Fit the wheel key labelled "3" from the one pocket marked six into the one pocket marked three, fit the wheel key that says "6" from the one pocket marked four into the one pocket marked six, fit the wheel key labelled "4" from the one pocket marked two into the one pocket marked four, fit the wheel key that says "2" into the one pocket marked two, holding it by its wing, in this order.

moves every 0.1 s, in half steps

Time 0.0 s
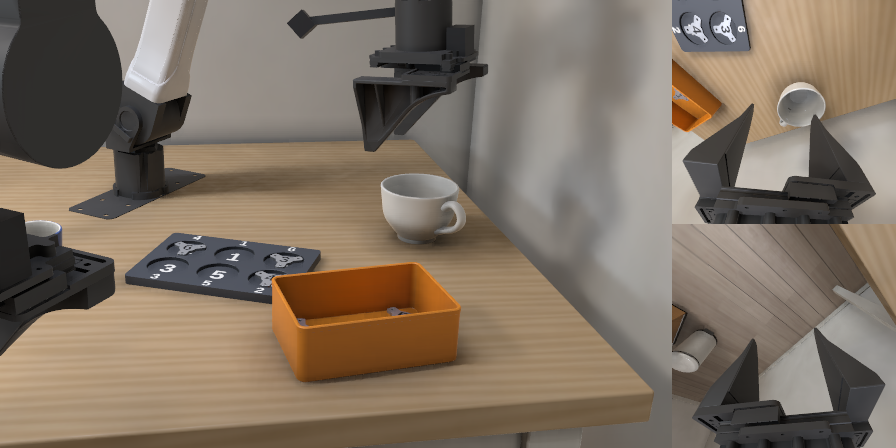C521 R446565338500600500545500589075 L513564471500600500545500589075

L500500500500500500486
L498498500500504500500
L494496497498508498478
L487496492499516496500
L480500487497526495486
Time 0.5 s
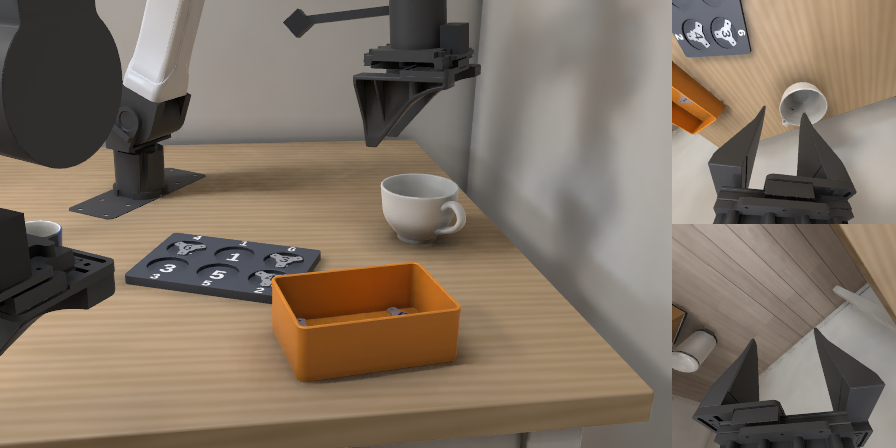C521 R446565338500600500545500589075 L512564471501600499549500587047

L472506482495534493500
L469512479495540493485
L467516477493542493500
L467518477493544493500
L465518479493544493500
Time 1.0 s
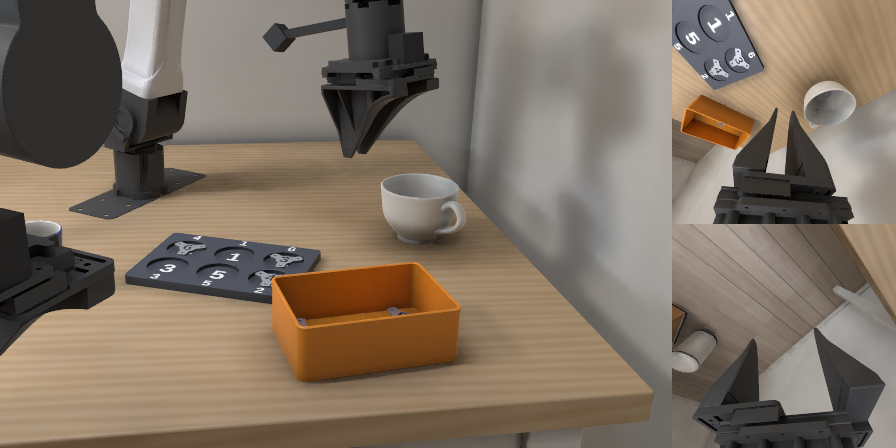C521 R446565338500600500545500589075 L505567466505600494574501568018

L465518479493544493500
L467518479491542495500
L467518479491542495500
L465520479490544497500
L465520479490544497500
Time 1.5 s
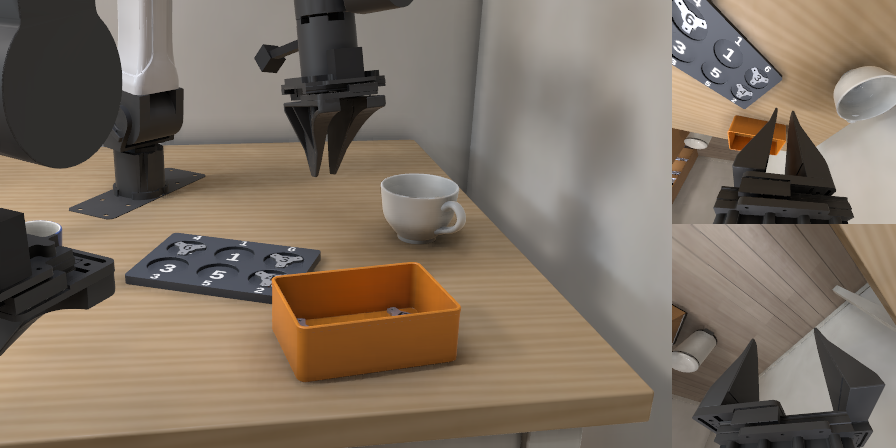C521 R446565338500600500545500589075 L497572460506599484594500535018

L465522479490544497500
L467520479490542497500
L466520481490542499500
L465520481490544499500
L466522481490544500500
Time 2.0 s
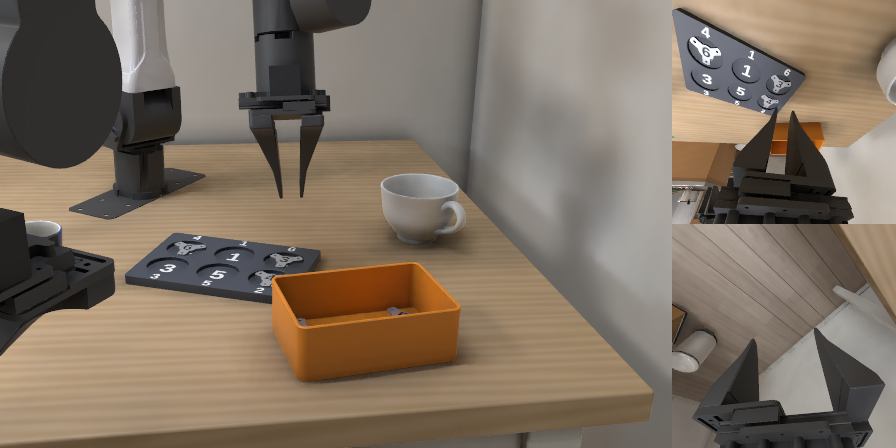C521 R446565338500600500545500589075 L489576456501597476600500504018

L466524481490542500500
L470524483492536501500
L478522487494528501500
L485518490496518501500
L493514495496510499500
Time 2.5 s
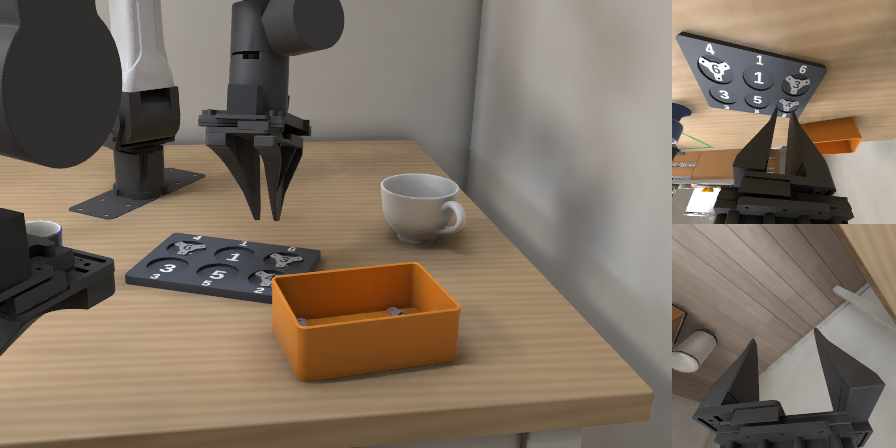C521 R446565338500600500545500589075 L483581453493595471598500478018

L496510497498504500500
hold
L500502498
L500502500
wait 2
L500504498
L507512495501502504500
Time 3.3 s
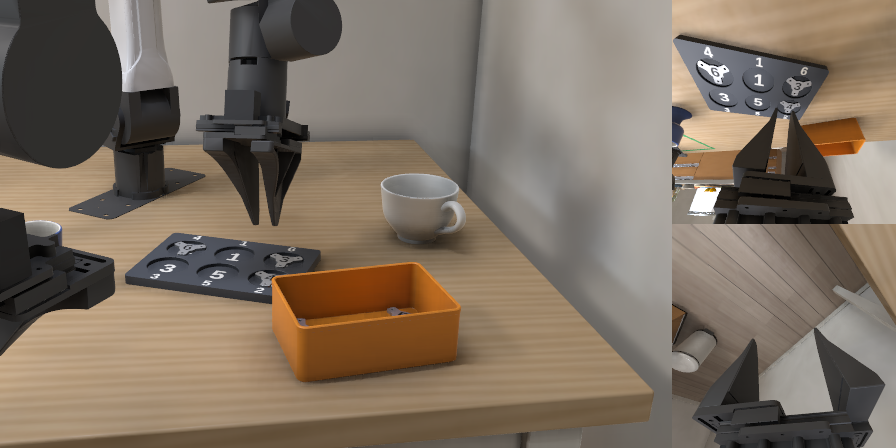C521 R446565338500600500545500589075 L483583453493595470597500477018

L511524492505504507500
L516534490507504509500
L517536492507504507500
L513528494505502505500
L507516495
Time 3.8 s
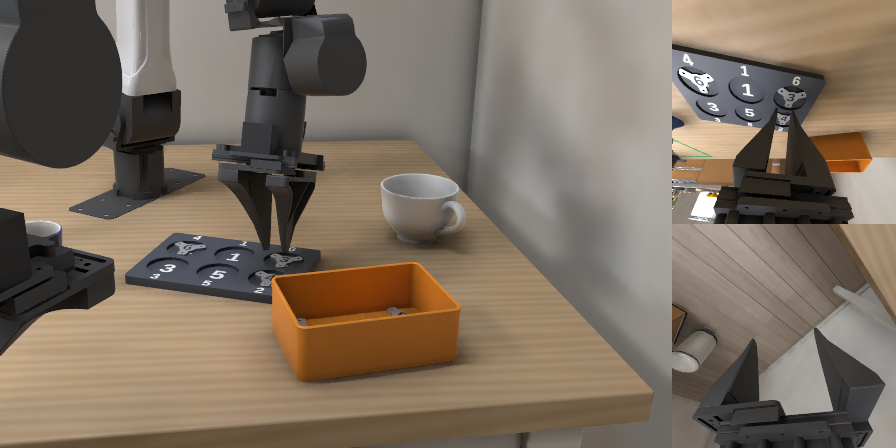C521 R446565338500600500545500589075 L486589451487596476596507474018

L503508496
L503504496
hold
hold
hold
L502506498
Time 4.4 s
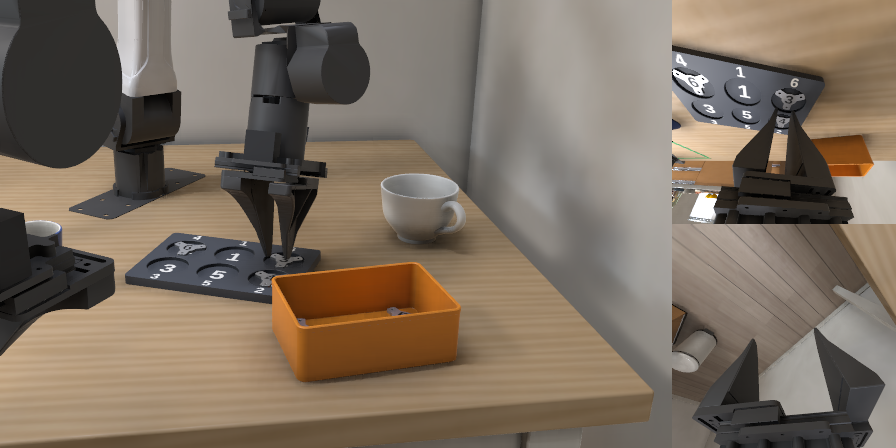C521 R446565338500600500545500589075 L486590451487596476596507475018

L505512497
L503516496
L500516498
L500512500
hold
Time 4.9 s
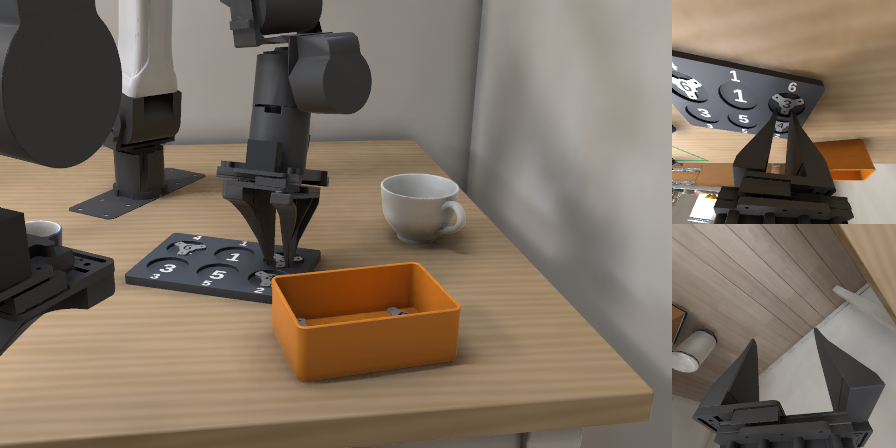C521 R446565338500600500545500589075 L487592451487596476596507474018

L500506498500500502495
hold
L502506498500500500497
hold
L500506498500500500497
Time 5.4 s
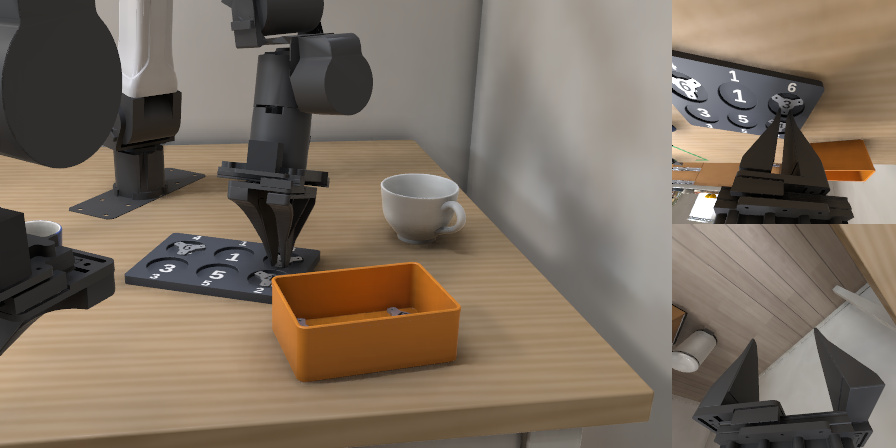C521 R446565338500600500545500589075 L487593451486596476596507475009

hold
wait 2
L502496500
L498486500
L482478495
L461472492498500500500
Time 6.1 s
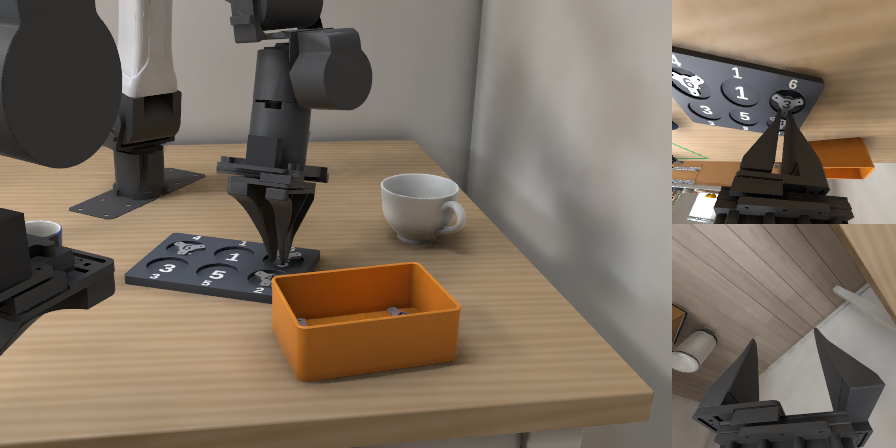C521 R446565338500600500545500589075 L486591450486596476596507475008

L431476486
L405482484498500500500
L394492482
L399498485498500498500
L421506490
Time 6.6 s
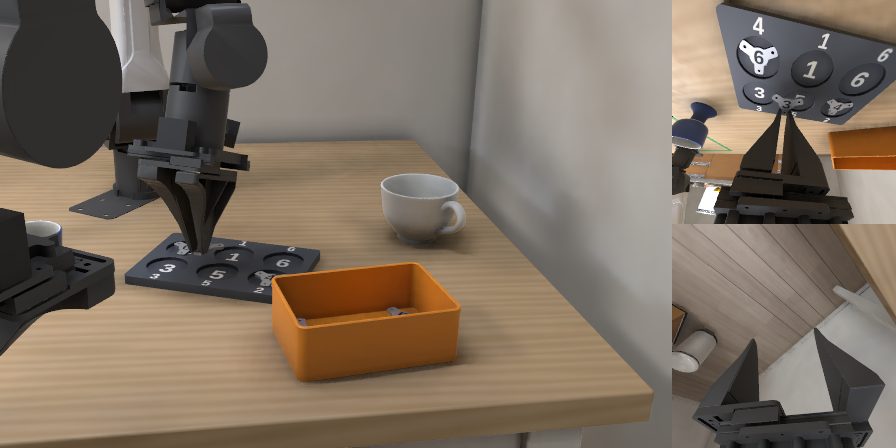C521 R446565338500600500545500589075 L466587446486596474596507474008

L446510496
L472510498
L488508498
L496504499
hold
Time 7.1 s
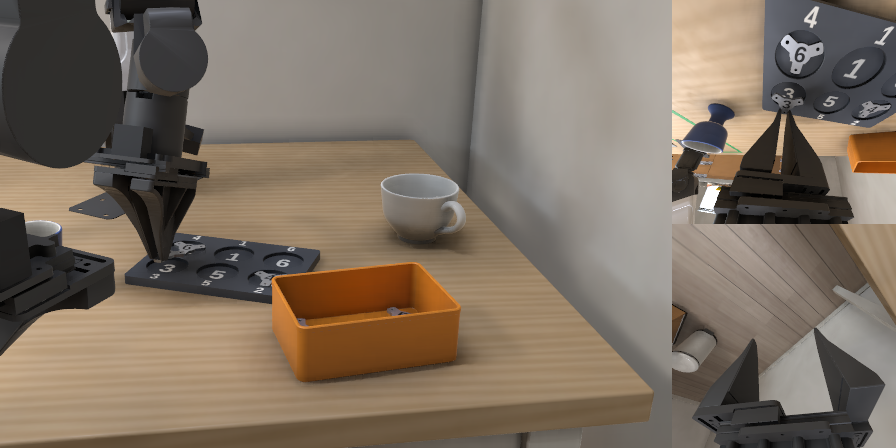C521 R446565338500600500545500589075 L458589446487596474596506474008

L500502500
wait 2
L502508500
L502514500
L502514500
L502510500498500498500
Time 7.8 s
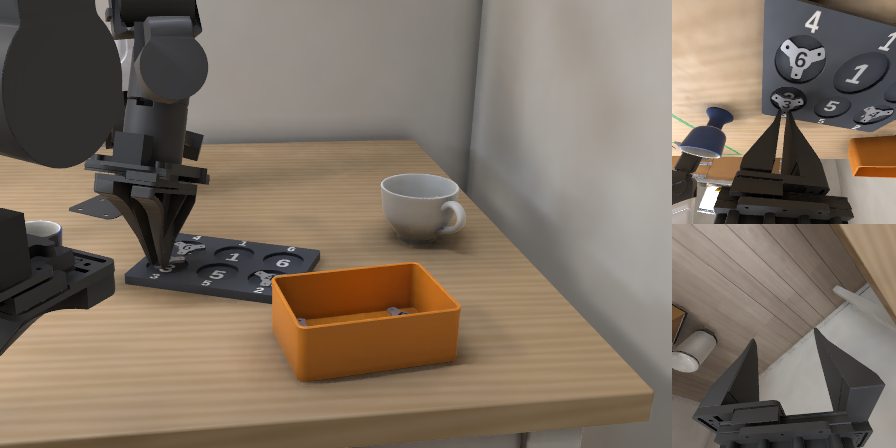C521 R446565338500600500545500589075 L458591446487596474596506474008

L502510500
L502512500
L500510500
hold
hold
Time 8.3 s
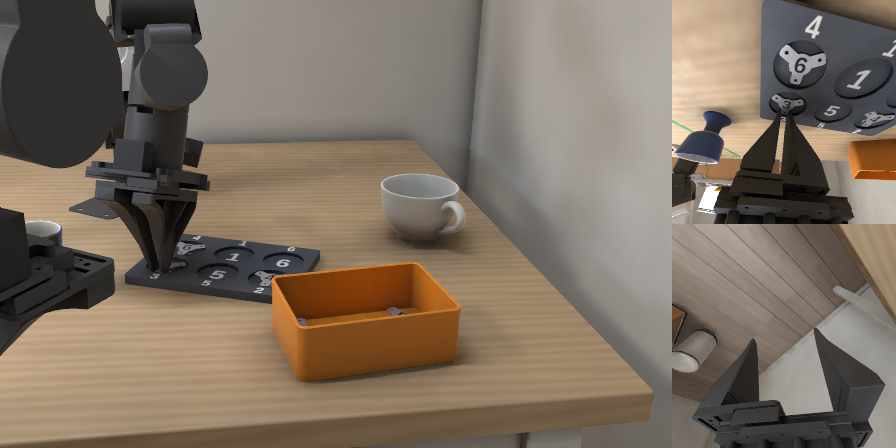C521 R446565338500600500545500589075 L458593446487595473596505474008

L500504500500500500506
L500502500
hold
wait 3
L500494500
L502484502502500500504
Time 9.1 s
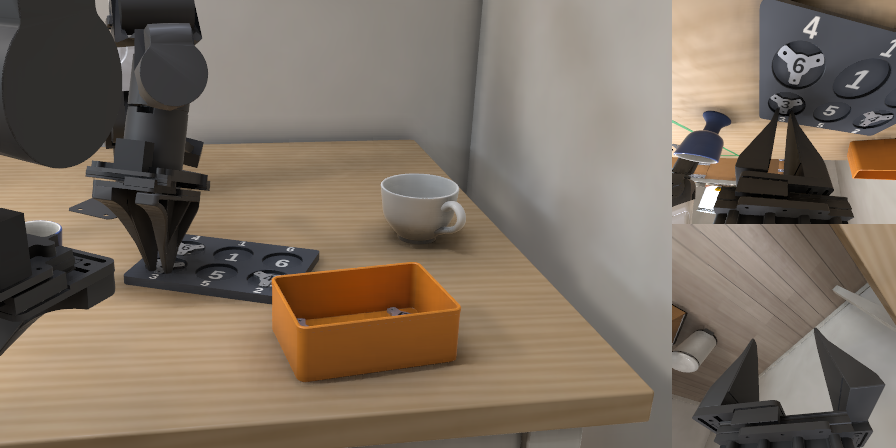C521 R446565338500600500545500589075 L459592446487595473596505474014

L504474515
L506472529502500498500
L511478548504498499500
L511490558
L511502550504498501500
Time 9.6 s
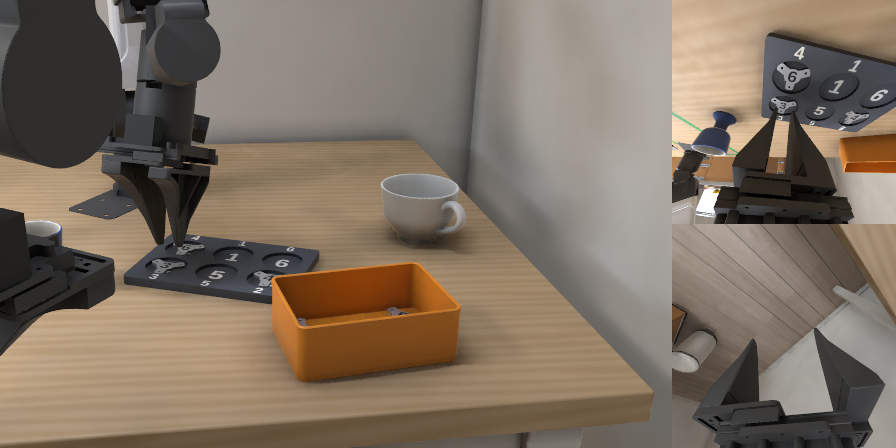C521 R446565338500600500545500589075 L460588453488596475597505475018

L507510533504500501500
L504510517
L501508508
L500506502
hold
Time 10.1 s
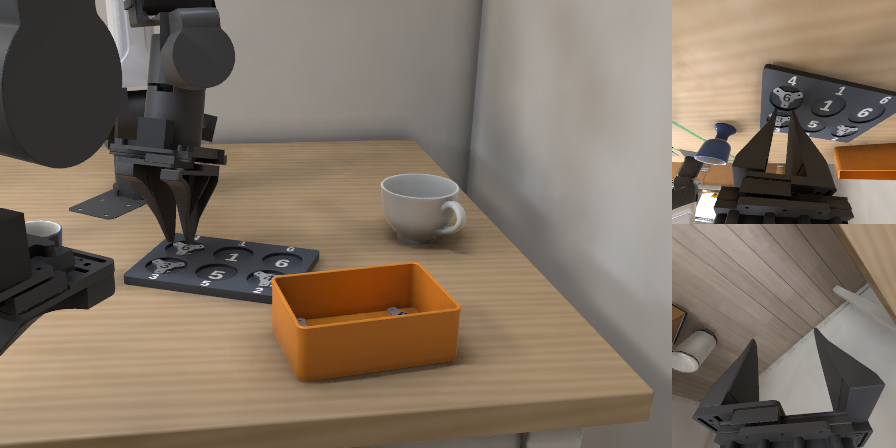C521 R446565338500600500545500589075 L461589458488597477597506476018

hold
hold
L500508500
L498516500
L498520500
L500518500
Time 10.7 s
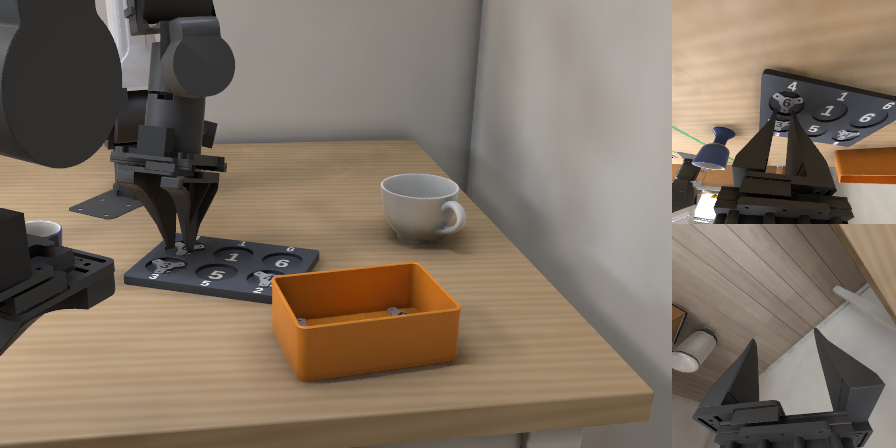C521 R446565338500600500545500589075 L461591458488597477597506476018

L500512498
hold
L500508498500500500495
hold
L500506500500500500496
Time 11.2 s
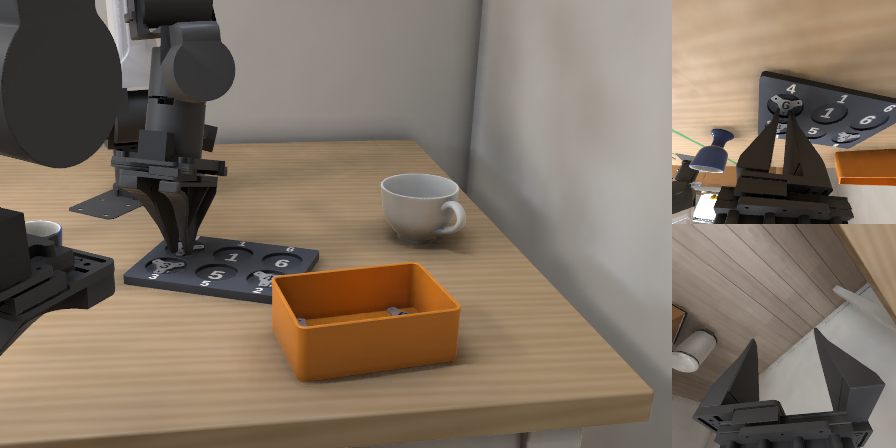C521 R446565338500600500545500589075 L461593458488597477597506476013

L500506500500500500496
L498506500500500500497
hold
hold
L500506502500500502497
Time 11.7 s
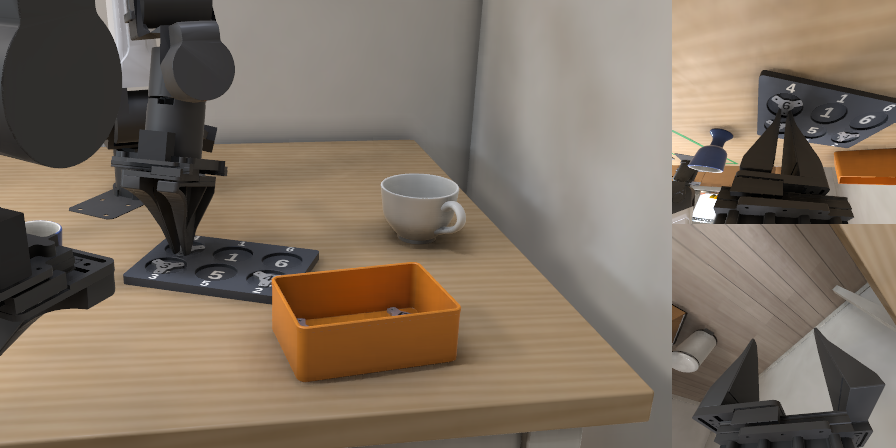C521 R446565338500600500545500589075 L461593458489597477597505476009

hold
hold
L498496502
L500486500
L515476494
L539472486498500500500
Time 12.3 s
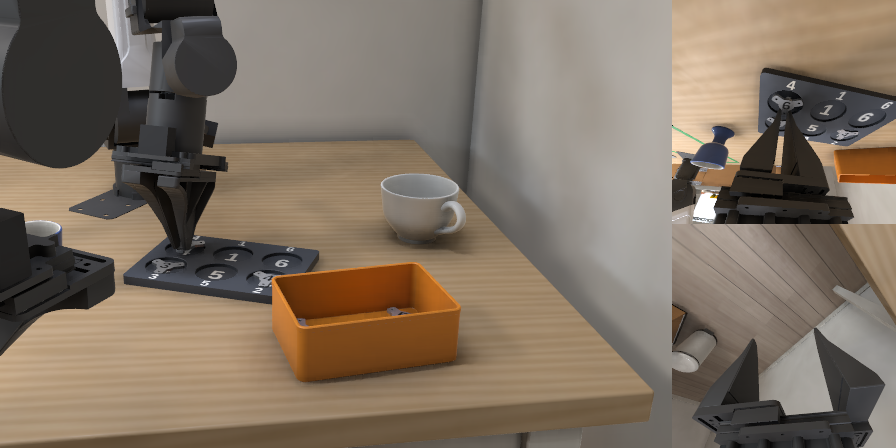C521 R446565338500600500545500589075 L462591458488597477597506476008

L566480478496500499500
L587490473496500501500
L596500470
L591508471498500502500
L570514478498502502500
